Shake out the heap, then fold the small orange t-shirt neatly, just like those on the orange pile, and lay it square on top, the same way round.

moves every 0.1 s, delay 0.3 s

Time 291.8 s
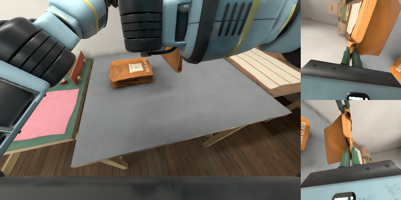C552 R519535348542526587536407510007e573519293 L509535383589538524464593489008e444532297 E500552

B502506498
B503507498
B503508498
B503508498
B503508498
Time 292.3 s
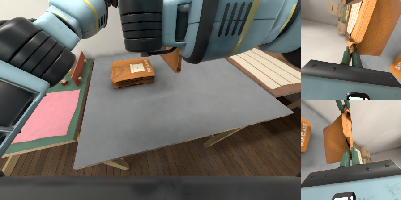C552 R519535349542526587536407510007e573519293 L509535383590537524464593489008e444532297 E500552

B504509497
B504510497
B504510498
B504510498
B504509497
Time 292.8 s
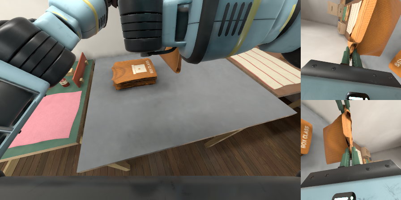C552 R519535349542526587536407510007e573519293 L509535383589538524464593489008e444532297 E500552

B503510497
B503510497
B504510497
B504510497
B504509498
